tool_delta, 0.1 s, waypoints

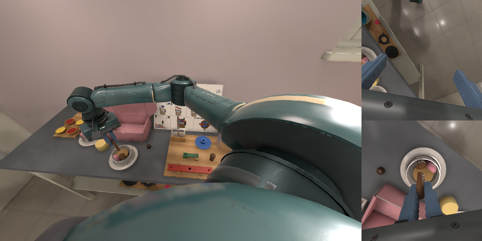R -283 414 294, 2 100 0, -75 1 -66, 10. L -353 194 -43, 0 100 1, -73 0 -69, 110. Base. Head -43 45. Camera 580, 0 70 71, 100 0 0

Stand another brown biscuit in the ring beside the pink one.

R479533513499499507498 L500500501500501500500 B500500500 E503499
